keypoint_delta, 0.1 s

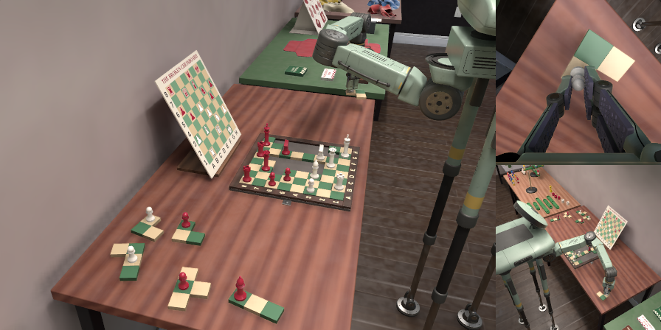R 424 639 1660, 0 100 0, 40 0 -92, 15. Base. Camera 731, 0 53 85, 100 -1 0

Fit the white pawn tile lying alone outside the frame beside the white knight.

R488486476506501487494501515 B500500500
